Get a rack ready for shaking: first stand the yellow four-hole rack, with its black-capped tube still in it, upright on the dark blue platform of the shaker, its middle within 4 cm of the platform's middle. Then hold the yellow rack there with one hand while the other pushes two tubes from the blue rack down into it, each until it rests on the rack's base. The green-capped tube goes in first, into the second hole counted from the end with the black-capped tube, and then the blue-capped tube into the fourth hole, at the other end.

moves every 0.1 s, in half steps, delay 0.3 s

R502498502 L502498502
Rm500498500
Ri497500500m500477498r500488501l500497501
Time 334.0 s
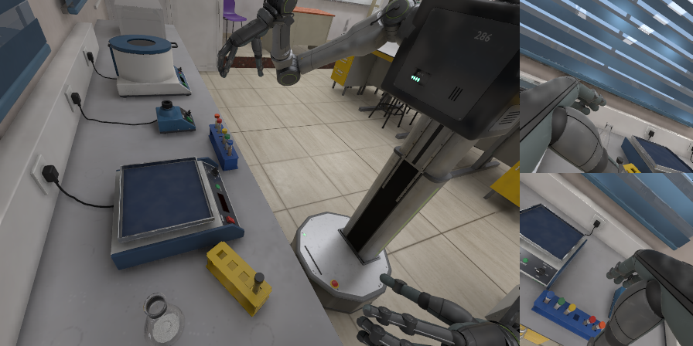C542 R495571457500600500407500464114t518487647i525624648m505625649r485625645l467623622e544581515 L562594285427530561568543560114t518513647i525376648m505376649r485375645l467377622e699596293

Ri495500500m500448482r500451492l502474508
Ri494500499m502437454r502431465l507437495
Rm503457450r503444437l509430461
Ri498502499m502483466r503476446l506457446
Rl501490459
Rm500499493l500501485
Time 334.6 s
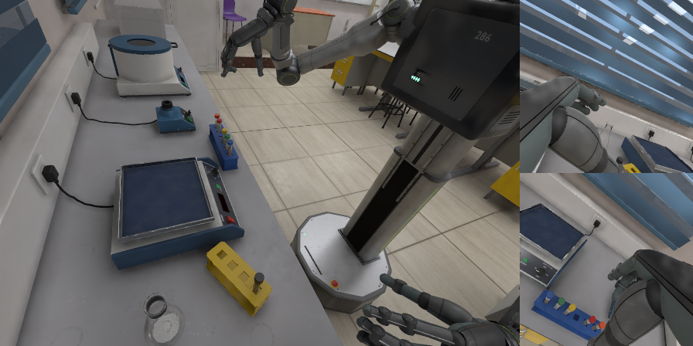C542 R495570457500600500407500464090t518487647i520622649m505569627r485572633l469588630e544581515 L562594285427530561568543560114t518513647i525376648m505376649r485375645l467377622e699596293

Rm500500495l500502495
Rl501500498 Lm500502500
Rl501500498 Li498500500m500523498r500513501l500503501
Rl500500498 Li495500500m500552482r500549492l502526508
Li494500499m502563454r502569465l507563495
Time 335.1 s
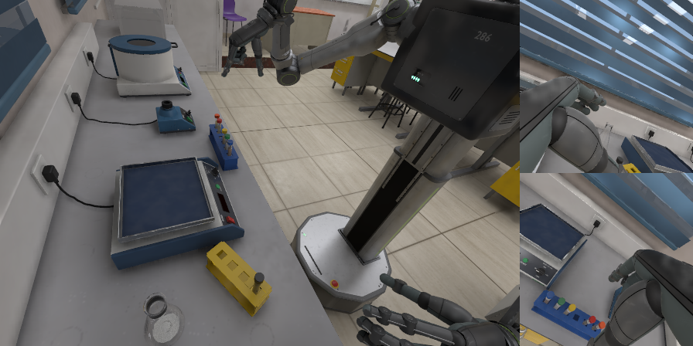C542 R495570457500600500407500464081t518487647i518621649m507552590r488548579l474546574e544581515 L562594285427530561568543560114t518513647i525376648m505376649r485375645l467377622e699596293

Lm503543450r503556438l509570461
Lm502517466r503524446l506543446
Ll501510459
Lm500501493l500499485
Lm500500495l500498495
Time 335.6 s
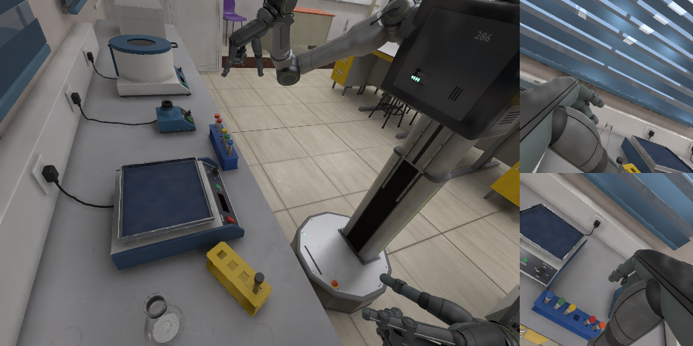C542 R495570457500600500407500464082t518487647i518621649m507552589r488548579l474546571e544581515 L562594285427530561568543560085t518513647i519376648m507444606r487448607l473444614e699596293

Ll501500498
Ll501500498
Ll500500498
hold
hold
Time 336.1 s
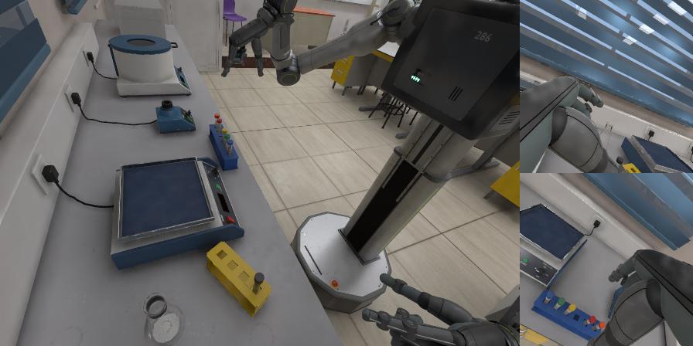C542 R495570457500600500407500464082t518487647i518621649m507552589r488548579l474546571e544581515 L562594285427530561568543560083t518513647i519376647m507448589r488452579l475454572e699596293

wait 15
R495498493501496506500t500506501i500497500 L495492507495498495500t500497501i499509502
R488498484504494513500t500509501i500493500 L486486512490498488500t500494501i499513502
R484498477506492515500t500511501i500492500 L479482517486496486500t500491501i500514501
R482498475507492517500t500511500i500492499 L477482514485496483500t500490500i500511500
R482496475509492518500t500511500i500492500 L479482515485496483500t500490500i500504500
R482496475509492518500t500510500i500491500 L477478514483496483500t500490500i500504500
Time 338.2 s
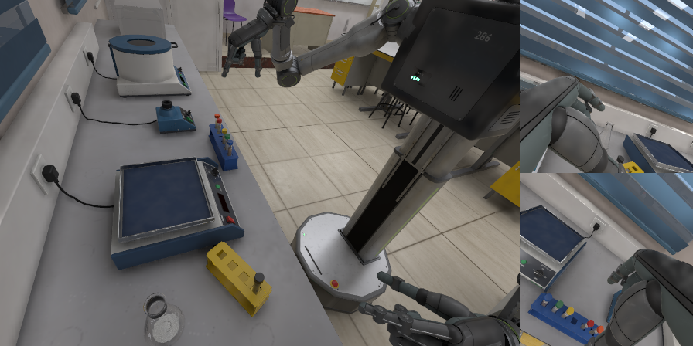C542 R493570455496600501408497462070t518495648i518614650m507552589r488548579l474546571e545582514 L560593286428535560569542559073t518508648i518387649m507448589r488452579l474454571e698596293

R480494472513490520500t500510500i500490500 L473476518481494481500t500499500i500502500
R479494468514490523500t500511500i500490500 L470476519479492478500t500493501i500511500m500500498r500500498l501500499
R477492466516490525500t500510500i500490500 L464474522478492476500t500499500i500501500m500500499r500501500l501500500
R478488462522490528500t500509500i500490500 L459470526474492471500t500497500i500499500r500500501
R480484460527490531500t500509500i500489500 L453466529471490469500t500499499m500500501r500500501
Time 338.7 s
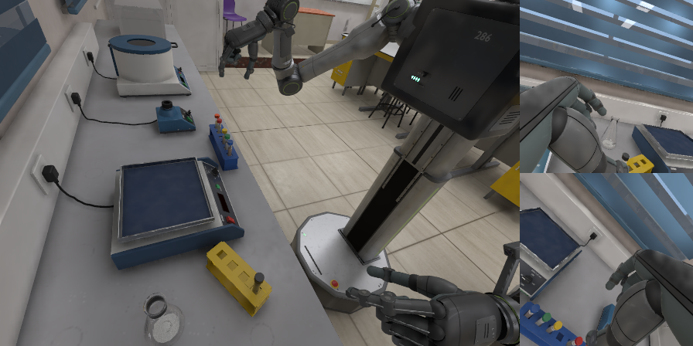C542 R488570449482598508412488455046t518512648i518599649m507552589r488548579l474546571e545586502 L555590289432551552573540556056t518496648i518396649m507448589r488452579l474454571e693594290

R484482461531492532500t500508500i500494500 L450464530467490466500t500496500i500506500m500501500r500500499
R490480464534492530500t500503500i500496500 L448464532467490466500t500501500i500499500m500500501r500500499
R497476469536494526500t500499500 L448462534467490464500t499500500i500498500r500499500
R504474474539496523500t500504499i500492499m500500499r500500499l501500499 L448464534467490464500r500500501
R510472477541498521500t500502500i499499500m500499500r500499500l501500500 L447464536467490464500t500499500
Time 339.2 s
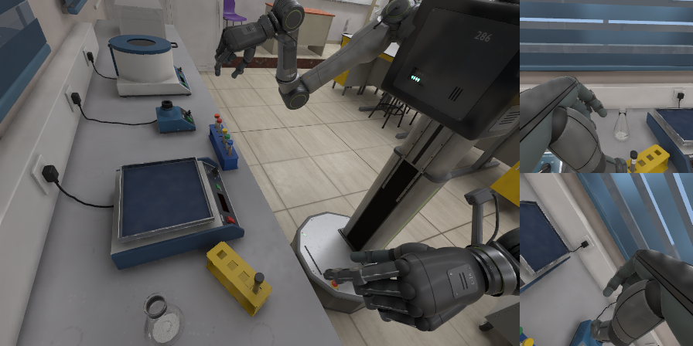C542 R482567441461589523419479446025t518526648i518585650m507552589r488548579l474546571e550592483 L545585294443574535577534554048t518491648i518401649m507448588r488452578l475454571e676595289

R517472481543500519500m500500501r500499500 L447466536467490464500
R523468484544500515500m500500501r500500501 L447466538468490462500
R529468486545502511500r500501500 L447468538468490462500
R530468489541502509500 L447468538466492462500
R530470493537504506500 L447470538466492462500
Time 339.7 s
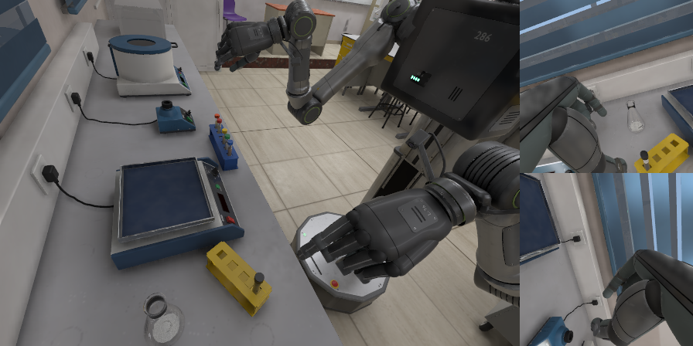C542 R483561436447571546423484438022t518527648i518583650m507552589r488547579l475546571e559596459 L534579300462592512581526553051t518491648i518398649m507448589r488452579l475454571e641596299

R527474494532504503500 L447472540465492464500
R523480498524502502500 L445472540467490464500
L445474538467490464500
L445474538465492464500
L445474538465492464500
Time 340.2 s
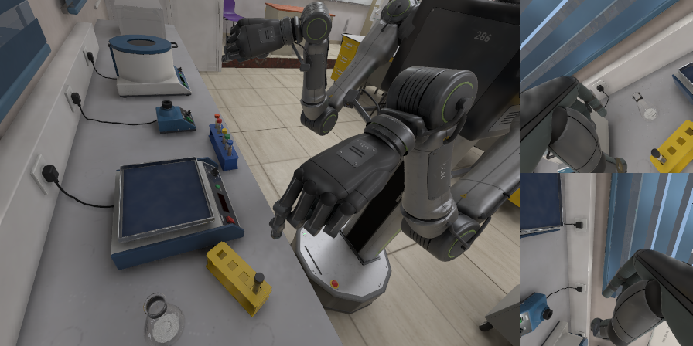C542 R488553434445553565423498437022t518527648i518583650m507552589r488548579l475546571e569595440 L524573306488598487583517553050t518491648i518398649m507448589r488452579l475454571e608590321

L445476536465492464500
L446476534465492464500
L446478532465492464500
L446478532467492464500
L451480528469494468500
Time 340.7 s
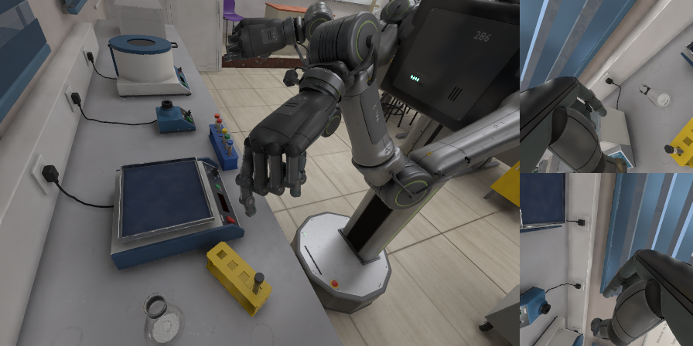C542 R489553434445550567423500437022t518527648i518583650m507552589r488548579l475546571e571595437 L513567312516592465582507557050t518491648i518398649m507448589r488452579l475454571e588578343

L460484524474496473500
L471488517479498480500
L484492510488498488500
hold
hold
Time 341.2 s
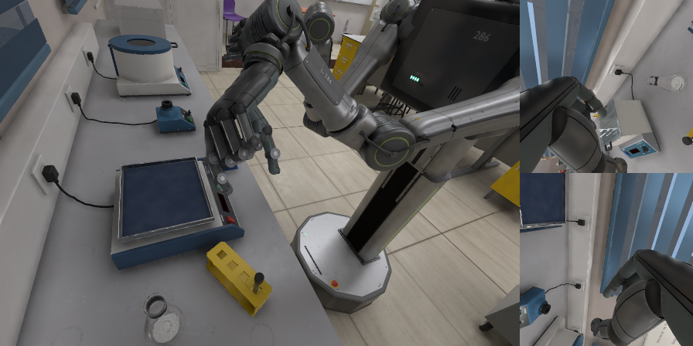C542 R489553434445550567423500437022t518527648i518583650m507552589r488548579l475546571e571595437 L503562318540575448579500561050t518491648i518398649m507448589r488452579l475454571e577562356

hold
hold
hold
hold
R504496501 L506498499
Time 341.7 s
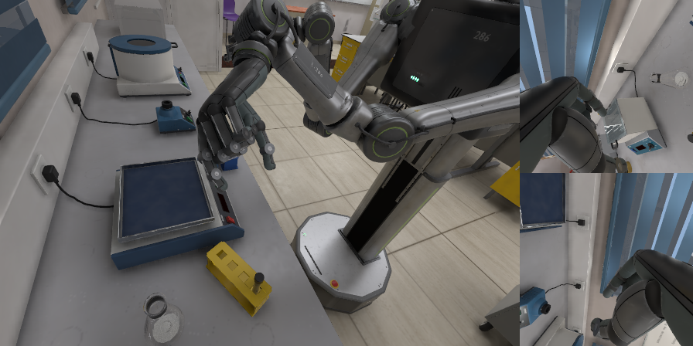C542 R489553434445550567423500437022t518527648i518583650m507552589r488548579l475546571e571595437 L501561318543572445579500561050t518491648i518398649m507448589r488452579l475454571e575558358

hold
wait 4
R504504501e495506503 L502504500e496500497
R504514501e495516503 L502514500e496510497
R504528501e495528503 L504528501e496522497
R502538500e495540503 L504538501e498534498
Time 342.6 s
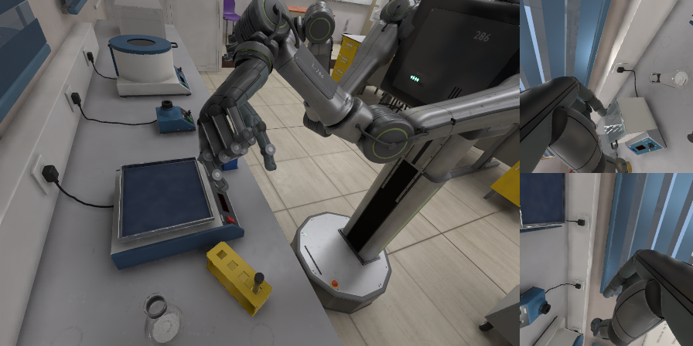C542 R489552434445550567423500437022t518527648i518583650m507552589r488548579l475546571e571595437 L502561318543572445579500561050t518491648i518398649m507448589r488452579l475454571e575559358

R502550500e499548504 L504550501e498544500
R502560500e506556503 L502560500e500550500
R502560500e506558503 L502560500e500550500
R504556501e501554504 L504554501e498548500
R504550501e497552504 L504548501e498546498
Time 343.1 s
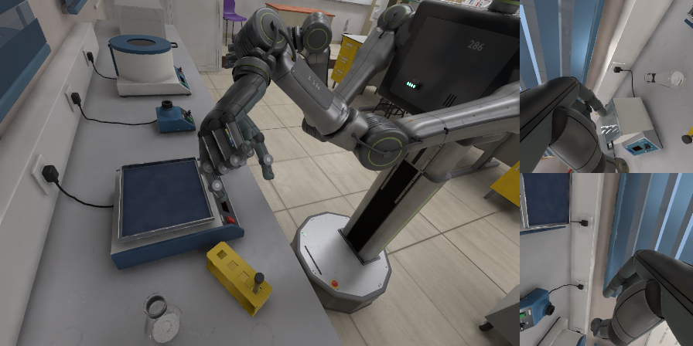C542 R490559434445550567423500437022t518527648i518583650m507552589r488548579l475546571e572601437 L502568318543572445579500561050t518491648i518398649m507448589r488452579l475454571e575565358

R504550501e495550503 L504548501e498546498
R502546500e493548503 L504546501e496544497
R502548500e495550503 L502548500e498544498
R502546500e493548503 L502546500e496544497
R504550501e495552503 L502550500e498546498
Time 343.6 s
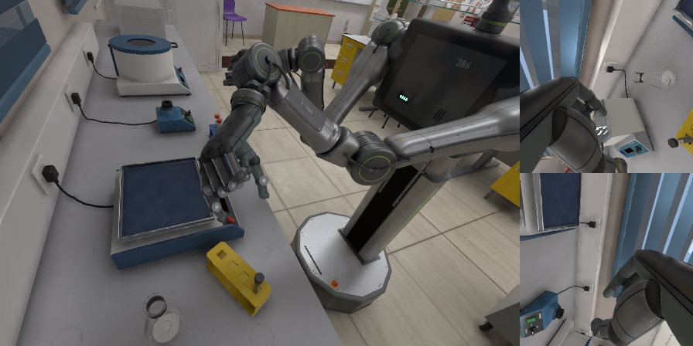C542 R490572434445550567423500437022t518527648i518583650m507552589r488548579l475546571e573613437 L502581318543572445579500561050t518491648i518398649m507448589r488452579l475454571e576577359

R504552501e495552503 L504550501e498548498
R502550500e495552503 L504550501e498548498
R502550500e495550503 L504548501e498546498
R502548500e495550503 L504548501e498546498
R504548501e495550503 L504548501e498546498
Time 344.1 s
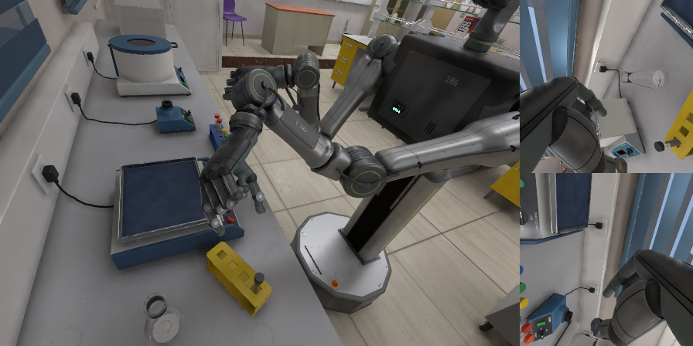C542 R490583434445550567423500437022t518527648i518583650m507552589r488548579l475546571e573625437 L501592318543572445579500561050t518491648i518398649m507448589r488452579l475454571e576588358

R504548501e495550503 L502548500e498546498
R502548500e495550503 L502550500e498546498
R502548500e495550503 L502548500e498546498
R502548500e495550503 L504548501e498546498
R502548500e496550501 L504548501e498546498
